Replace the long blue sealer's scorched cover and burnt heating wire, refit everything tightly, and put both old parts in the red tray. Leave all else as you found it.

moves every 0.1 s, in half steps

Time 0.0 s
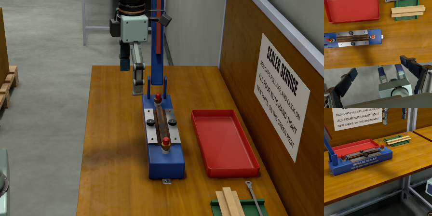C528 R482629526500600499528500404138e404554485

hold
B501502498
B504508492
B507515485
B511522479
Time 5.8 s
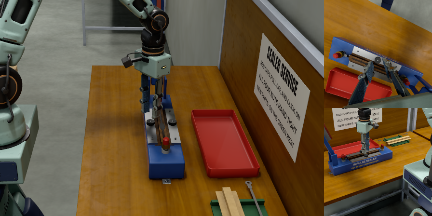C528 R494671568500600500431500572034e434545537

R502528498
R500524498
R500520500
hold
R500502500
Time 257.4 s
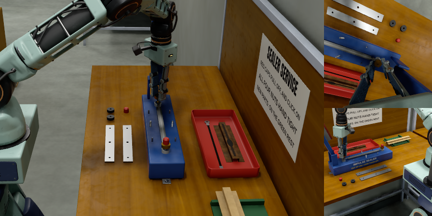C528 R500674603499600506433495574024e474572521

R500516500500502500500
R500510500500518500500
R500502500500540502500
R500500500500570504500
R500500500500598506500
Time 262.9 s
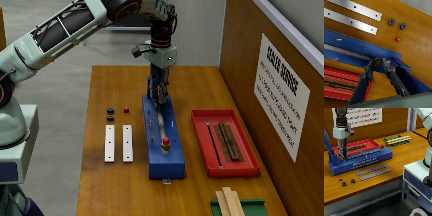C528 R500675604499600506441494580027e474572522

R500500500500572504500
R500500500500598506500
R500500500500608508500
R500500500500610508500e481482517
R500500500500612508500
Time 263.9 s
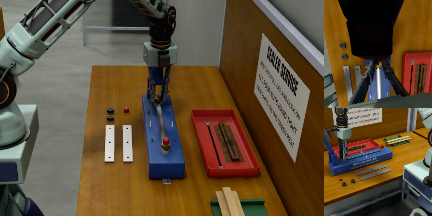C528 R499676603500600507598499522025e461562533

R500498500498610508500
R500498500498610508500
R500498500498610508500
R500498500500610508500
R500498500502610508500
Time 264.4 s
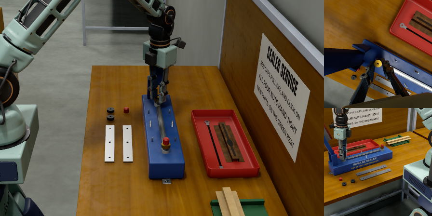C528 R499676603500600506567504426025e454558540

R500500500503612510500
R500500500501610510500
R500500500501612510500
R500500500502612508500
R500500500502602506500
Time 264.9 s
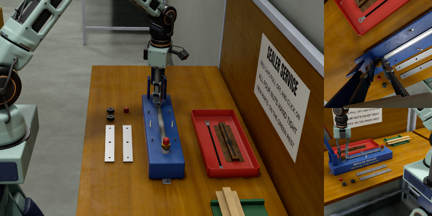C528 R499676603499600506469505405024e449558546

R500500500502564504500
hold
hold
hold
R500500500502480498510
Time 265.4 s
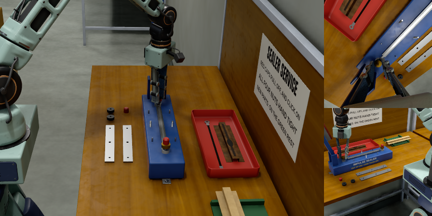C528 R499676603499600506454505411024e447557548

R500498500502458496508
R500498500502428494500
R500500498500402494500
R500500500500392494500e528506472
R500500500500390494500
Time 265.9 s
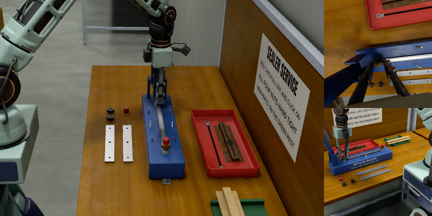C528 R499676603499600506532506406033e451558543

R502500500502388492500
R500500500502388492500
R500500500500390494500
R500502500500392494500
R500502500500390492500
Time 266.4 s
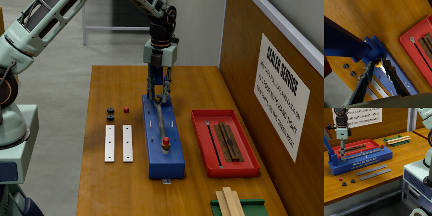C528 R499676603499600507598502481033e458560536

R498500500500388492500
R500500500500390494500
R502500500500388494500
R500500500500390494500
R500500500502390492500
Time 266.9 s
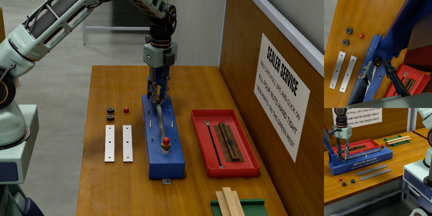C528 R500675604499600506565496576033e464563530

R500500500502388492500
R500500500500390494500e529524474
R500500500500390494500
R500502500500388494500
R498502500500388492500
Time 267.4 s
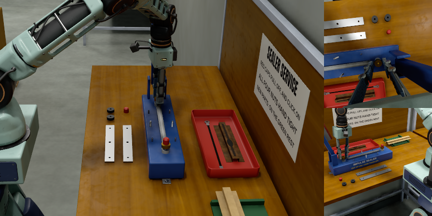C528 R499675604499600506466494594033e471569524

R500502500502396494500
R500500500500436496500
hold
R498500500500498500500
hold
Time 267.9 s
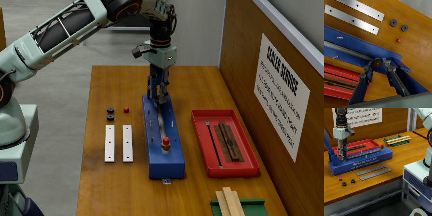C528 R499675603500600506433495574033e474572521

R502500500500504500467
R500500502500518502500
R500500500500540502500
R500500498500572504500
R500500500500598506500
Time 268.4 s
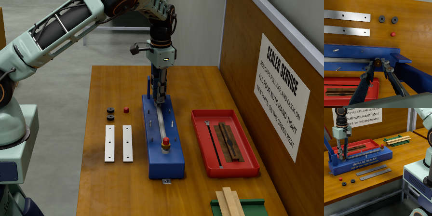C528 R500676604500600506468494594025e472570523

R500500500500608508500
R500500500500610508500e481482517
R500500500500612506500
R500500500500612506500
R500500500498612508500
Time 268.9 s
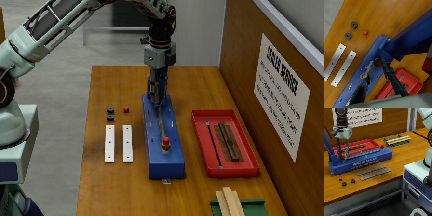C528 R499676603500600507566495575024e466564528

R500500500498610508500
R500500500498610508500
R500500500500612506500
R500500500500612508500
R500500500500610508500
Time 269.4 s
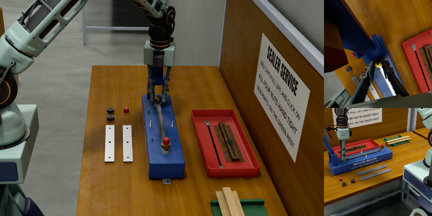C528 R499676603500600507598501481024e459560535

R500500500501612510500
R500500500500612508500
R500500500500612508500
R500500500500610508500
R500500500502610508500
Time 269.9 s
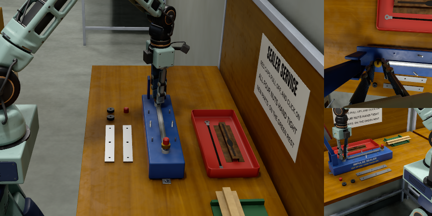C528 R499676603499600506531505405024e452558543

R500500500502612508500
R500500500502610508500
R500500500500602506500
R500500500500564504500
R500500500500522502500
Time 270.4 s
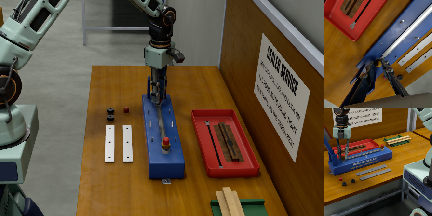C528 R499676603499600506453505412023e447557548

hold
hold
R500500500500480498510
R500498500500458496500
R500498500500428496500
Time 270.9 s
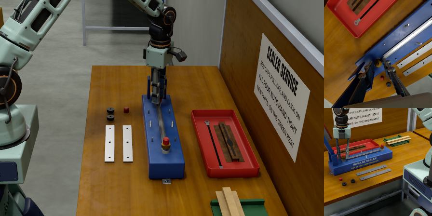C528 R499676603500600506473506404034e448557547

R500500498500402494500
R500502500502392492500e526504470
R500500500502390492500
R502498500500388494500
R500500500500388494500
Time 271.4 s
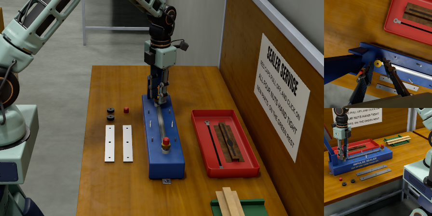C528 R499676603499600506569505428033e454559540

R500502500500390494500
R500500500500390492500
R500500500500392492500
R498500500500390494500
R500500500500388494500
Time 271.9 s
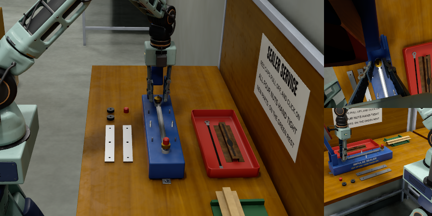C528 R499676603499600506597499523033e460561534

R502500500502390494500
R500500500500388494500
R500500500500388492500
R498502500500390492500
R500500500502390494500e530524472
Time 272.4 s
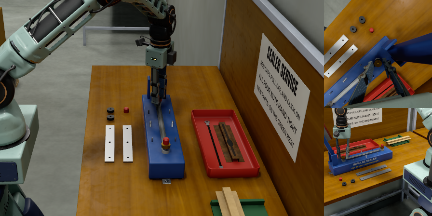C528 R499676603500600506529494596033e467565528

R500500500500390494500
R502500500500388494500
R498500500500390494500
R500502500502398494500
R500502500502436496500
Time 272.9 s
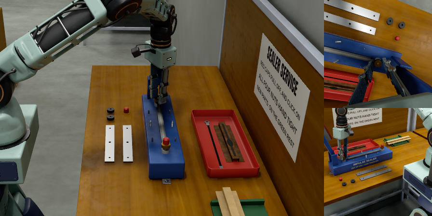C528 R500676603499600507436495577033e474572522

hold
hold
hold
R500500500500518502467
R500500500500542502500
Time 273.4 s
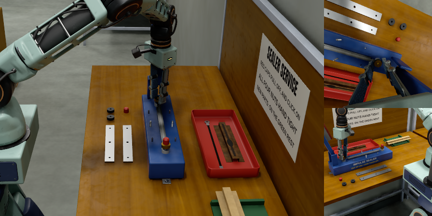C528 R500676604499600507440494580027e474572521

R500500500498572504500
R500500500498598506500
R500500500500608508500
R500500500500612506500
R500500500500612506500e479482517
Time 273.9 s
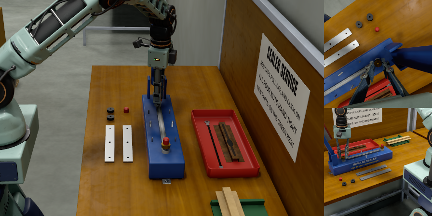C528 R499676603500600506529494595025e468567527

R500500500500612506500
R500500500500612508500
R500500500500610508500
R500500500500610508500
R500500500498610508500
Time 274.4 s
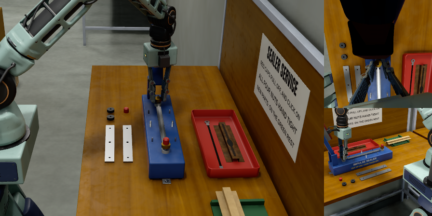C528 R499676603499600507597499522024e462562532

R500500500498612508500
R500500500498612508500
R500500500498610508500
R500500500500610508500
R500500500500610508500
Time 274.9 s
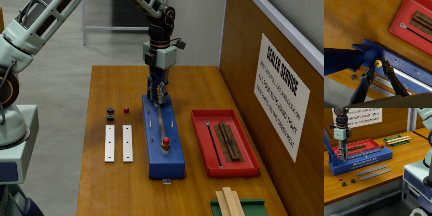C528 R499676603500600506568504427024e455559539

R502500500501610510500
R502500500503612510500
R500500500502612508500
R500502500502612508500
R500502500500602506500
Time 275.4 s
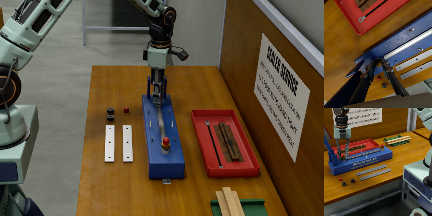C528 R499676603499600506470506405024e449558546

R500502500500564504500
hold
hold
R500500500502500500500
hold
R500500500502496500510
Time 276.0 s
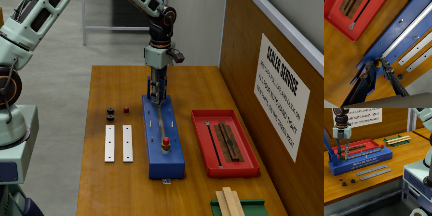C528 R499676603499600506453505412024e447558548

R500500500502480498509
R500500500502460496500
R500498500500430496500
R500498500500402494500
R502500500500392492500
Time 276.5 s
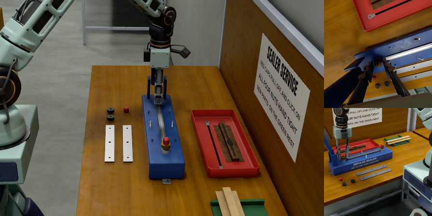C528 R499676603500600506512506401033e450558545

R500500500500390492500
R500500500500388494500
R500500500500390494500
R502500500500390494500e528510470
R500500500500388494500
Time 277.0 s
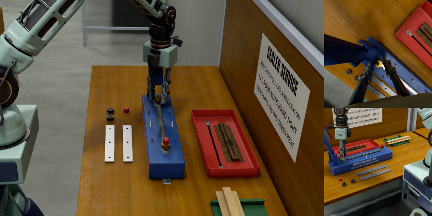C528 R499676603499600506592503461033e457560538

R500500500502390494500
R500502500502388492500
R500500500500390492500
R500500500500390494500
R500500500500390494500
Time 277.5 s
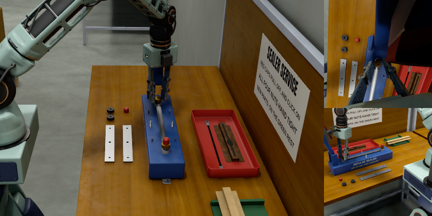C528 R499676603499600506579497561033e463563531

R500500500500388492500
R498500500500390492500
R500500500500390494500
R502502498500390494500
R500500500502390494500
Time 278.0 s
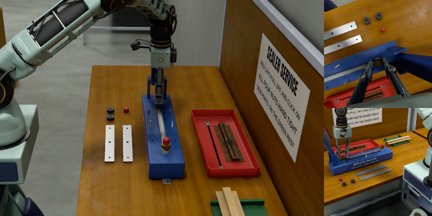C528 R500676603500600506487494599033e470568525

R498500500502388494500e529528474
R500502500500396494500
R502502500500436496500
hold
hold
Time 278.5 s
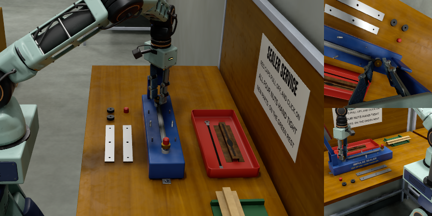C528 R500676603499600507433495574033e474573521

hold
R500500500500520502467
R500500500500542502500
R500500500500572504500
R500500500498598506500
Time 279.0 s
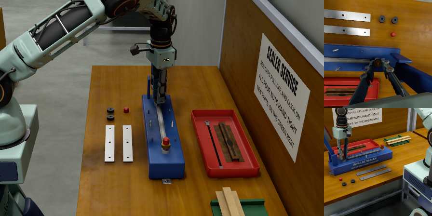C528 R500676604500600507468493594025e472571523

R500500500498610508500
R500500500500612506500
R500500500500612506500
R500500500500612506500
R500500500500612508500
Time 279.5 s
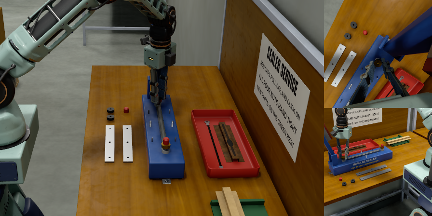C528 R499676603500600507566495575025e465564529

R500500500498608508500e481488519
R500500500498610508500
R500500500498612508500
R500500500500610508500
R500500500500612508500
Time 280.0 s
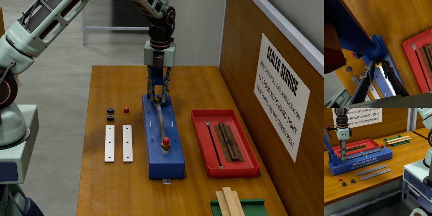C528 R499676603500600507598501480025e459560535

R500500500500610508500
R500500500501612510500
R500500500501612510500
R500500500503612510500
R500500500502610508500
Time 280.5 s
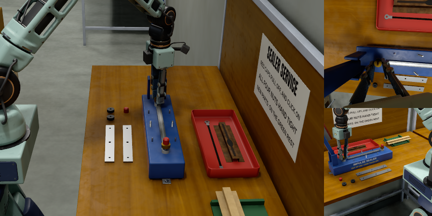C528 R499677603500600506531506405025e452558542

R500500500502610508500
R500500500502610508500
R500500500502604506500
R500500500500566504500
hold
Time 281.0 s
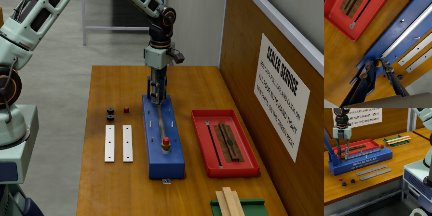C528 R499677603499600506453505412025e447557548

R500500500500502500500
hold
hold
R500500500500482498510
R500500500500458496508
R500498500500428496500
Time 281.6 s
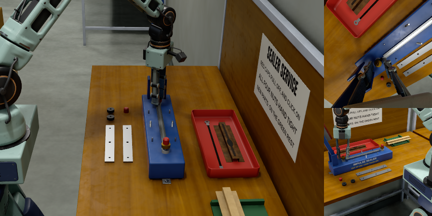C528 R499677603500600506473506404033e448557547

R500498498500402494500
R502500498500390492500
R500500500500390492500
R500500500500390494500
R500502500500388494500
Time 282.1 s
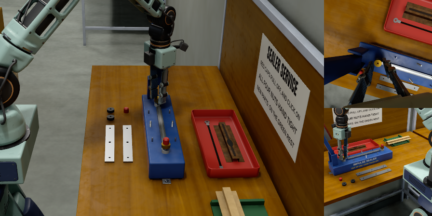C528 R499676603500600506568505427033e454558541

R500502500500390494500e530510470
R500500500500390494500
R502498500502390494500
R500500500502388494500
R500500500500390492500
